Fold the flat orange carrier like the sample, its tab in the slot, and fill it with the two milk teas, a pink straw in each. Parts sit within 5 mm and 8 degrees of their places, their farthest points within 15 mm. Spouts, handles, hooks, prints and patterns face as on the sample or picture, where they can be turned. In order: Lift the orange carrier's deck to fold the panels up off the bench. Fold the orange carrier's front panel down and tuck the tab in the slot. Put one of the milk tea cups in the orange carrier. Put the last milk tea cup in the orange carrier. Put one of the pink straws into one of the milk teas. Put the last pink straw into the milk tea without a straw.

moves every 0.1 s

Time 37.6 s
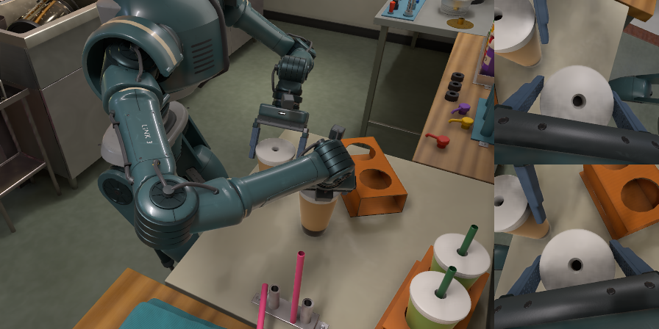C539 R540660429504582557600500492100e473608359 L516660450480582446406500534100e539638550

hold
R500500500500500500497 L500500500500500500497
R500500500500500500496
R500500500500500500497 L501500500500500500497
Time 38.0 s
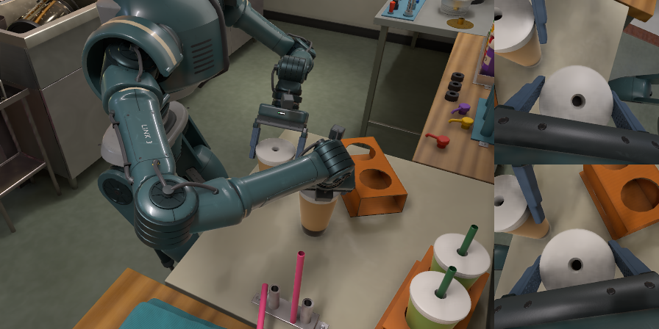C539 R539660429504582557600500492094e473608359 L516660450480582446406500534094e539638550

hold
R500500500500500500497 L501500500500500500497
hold
hold
L500500500500500500496
L500500500500500500508
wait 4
R500496500 L501497500
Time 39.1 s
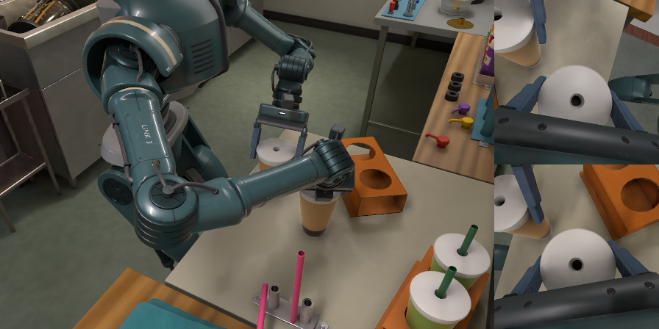C539 R539660428504582557600500492093e473608359 L516660450480582446406499534094e539638550

R501491500 L502491500
R504481503 L504481501
R508472506 L507472504499499499500
R514464509 L515465507499498499500
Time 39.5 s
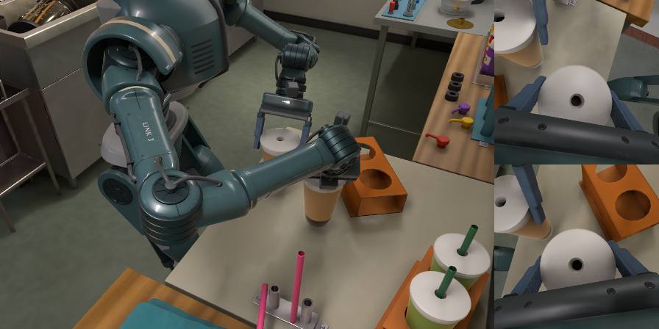C539 R542652430504582557600500492093e475606360 L519651451481582446405500533094e541635549

R520461512 L523463509500497500500
R527464518e530488512 L533467512500496500500
R533471522e537487518 L539474515500495500500
R539481525 L545480517499494500500
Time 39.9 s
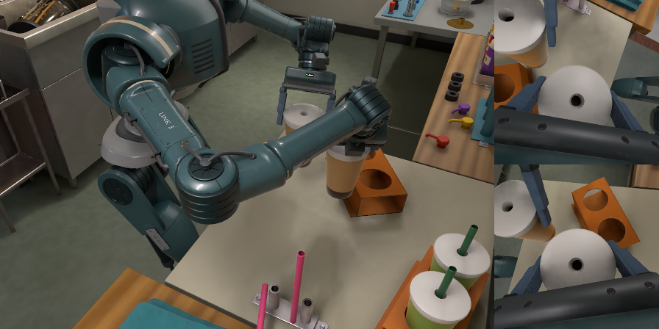C539 R555638438504582557600500492093e488601365 L534638457485582445404500526094e546627553

R542490527 L549486517499494500500
R542499528 L551492518500494500500
R539505525 L549496518500493500500
R532508521 L549502518500493499500
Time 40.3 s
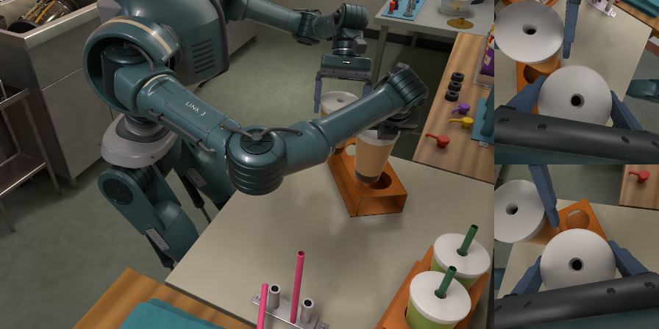C539 R573638450504582557600500492093e505600379 L557636464490582443401499517094e546622561

R524509515 L546507517500494499500
R515507509501501500500 L539509515500495500500
R507504504 L530508511500496500500
L519505507500497500500
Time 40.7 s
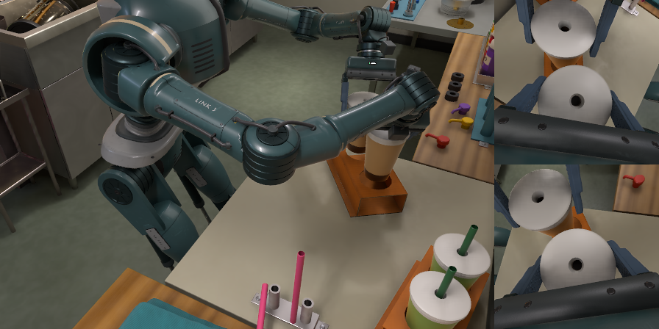C539 R579641454504582557600501492093e510602386 L573640470494582443400500510094e545621565

L510502504500498500500
R500498500 L504500502
hold
hold
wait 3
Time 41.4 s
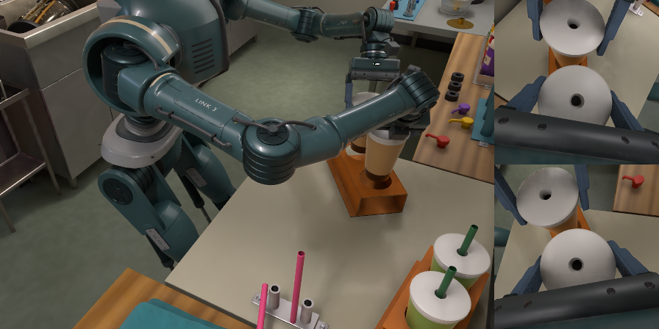C539 R579641454504582557600500492093e510602387 L575641471495582443400500509094e545621565

R499498499 L498498500
R498498499
hold
hold
hold
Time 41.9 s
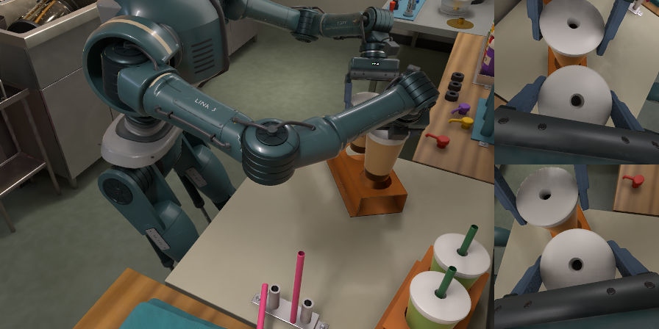C539 R578641453505582557600500491093e510602386 L574641471495582443400500509094e545621565

R500502500 L500502501
R500506499 L500506501
R499514498 L499515502
R499522498 L499522502
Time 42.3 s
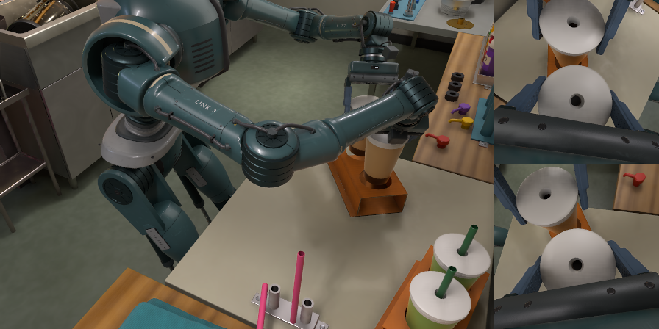C539 R578644453505582557600500492093e510603386 L574644471495582443400500509094e544623566

R499528499 L500527501
R500528500 L501527501
R500523500 L500523501
R499516500 L499517500
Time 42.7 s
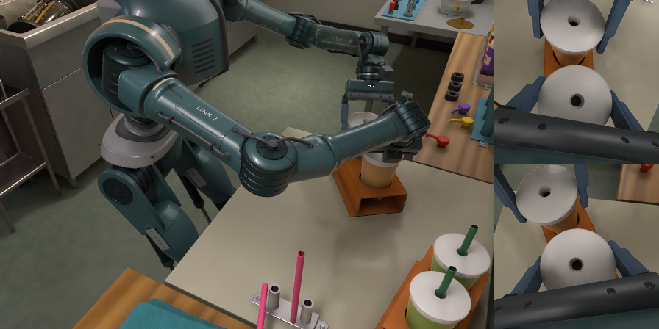C539 R579657453504582558600501492093e509609387 L574656472495582443400500509094e541628567

R499509499 L499509500
R499504499 L499503500
L500500501
R500501500499500500517 L500500500500500500516
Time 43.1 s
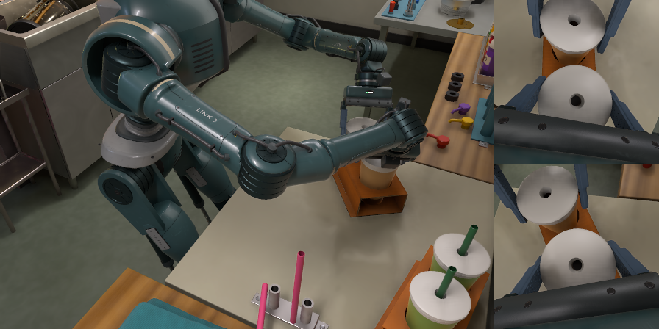C539 R578659453505582558600500492093e509610388 L574659472495582443400500509094e540629567

hold
R500501500500500500500
hold
hold
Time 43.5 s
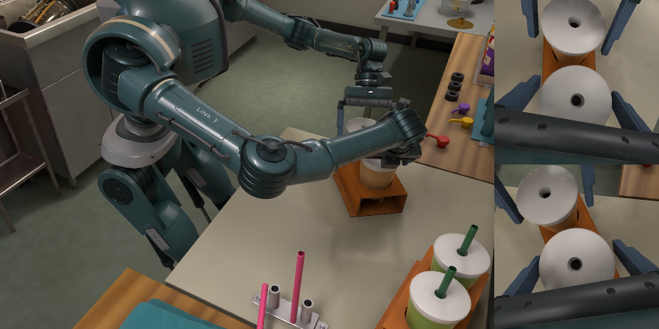C539 R578660453505582557600500492110e509610388 L574659471495582443400500509110e540629566

hold
hold
hold
L501501501
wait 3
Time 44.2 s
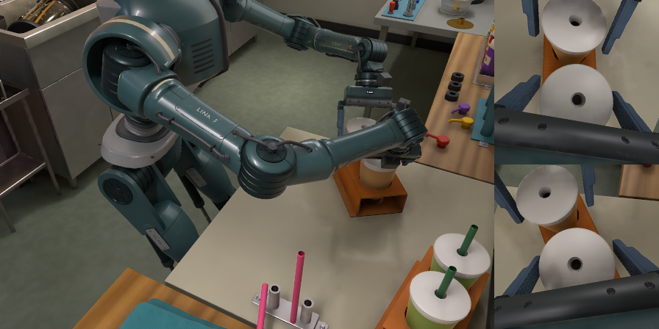C539 R578660453505582557600500492110e509611388 L575660472495582443400500509110e540629567

R499494497 L500495502
R499488494 L500488505
R499479490 L501478509
R497473486 L504473512
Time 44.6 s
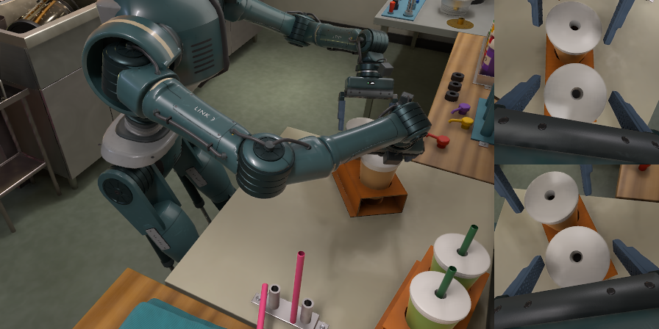C539 R578653450505582557600500492110e508608386 L575653475495582443400500508110e541627568

R493470479500503500500 L511470510
R487474473500506500500 L521473505500499500500
R480480464500508500500 L535480498
R473487458500511500460 L546489492500498500500
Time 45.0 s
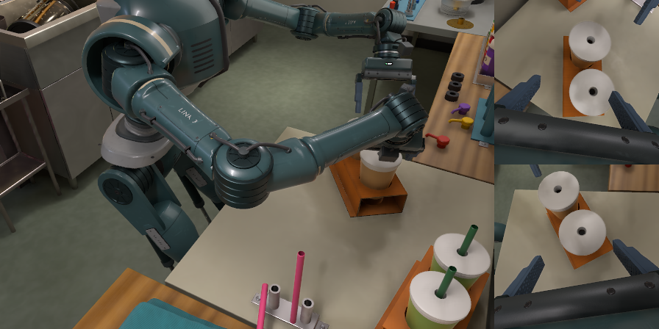C539 R571643436511582556598500481110e500603375 L587643476496582443400500507110e545620566

R468491454500513500460e452492462 L552497487
R466492453500514500460e449489466 L554505486500498500500
R466492452500514500460 L550513487
R466493451500514501460 L543519489500498499500
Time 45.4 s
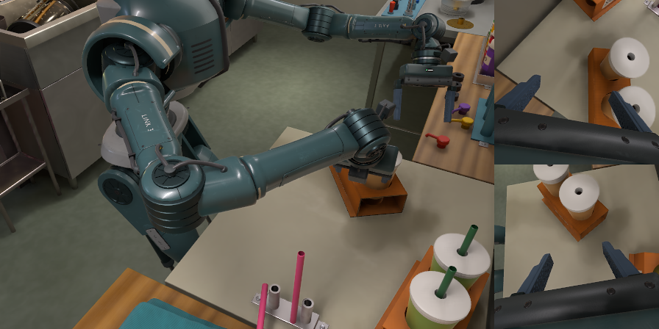C539 R556639415523582552592499460075e477599360 L609646471496582443400499505110e552614548

R466493451500514501460 L531519492
R466493452500514500460 L520515495500498499500
R465493453500514500464 L510509497
R465493452500514501500 L503504499
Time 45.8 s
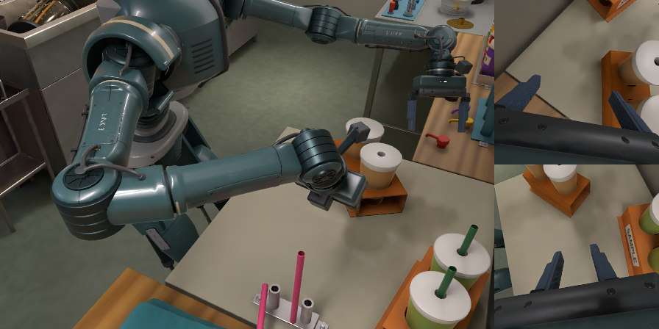C539 R541636394534582546581500441039e452595353 L617651469498582443400499503110e553610537

R465493452500514501500
R465492451500514500500
R466493451500514500500
R467493452500514500500
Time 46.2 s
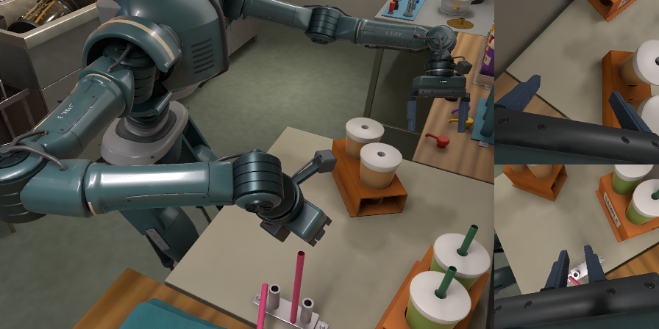C539 R526633372543582538566500425025e429590355 L617651469498582443400500503110e553611537

R471494459500512500500
R476495468500510501500
R484497479500506501500
R492499488500503500500e494502502
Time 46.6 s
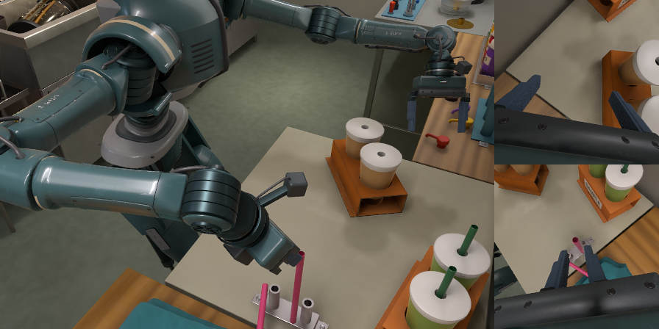C539 R517631360548582532556500417025e418586359 L617651469498582443400500503110e553611537

R497500495
hold
hold
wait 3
R501500500
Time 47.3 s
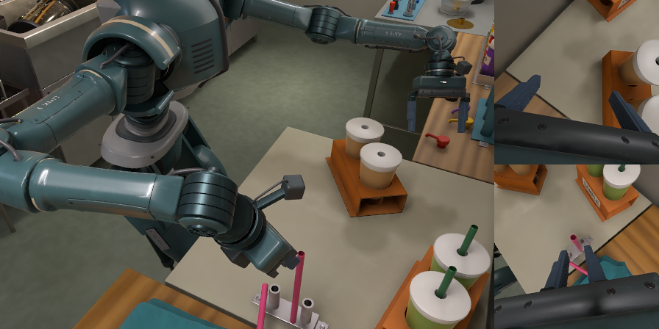C539 R516631359548582532555500417025e417587359 L617651469498582443400500503110e553611537

hold
R501501500
hold
hold
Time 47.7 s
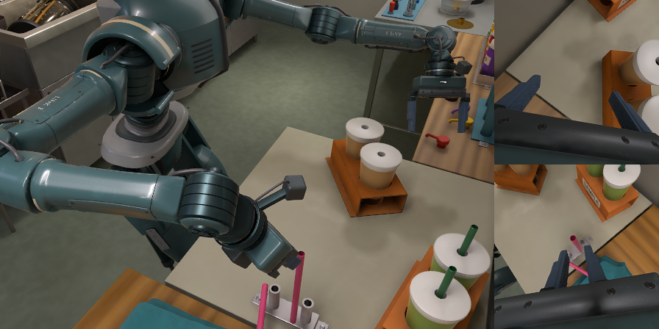C539 R517631359548582532555500417025e417587359 L617651469498582443400500503110e553611537

R503504503
R506509506500501500497
R510516509
R513522511500500500497
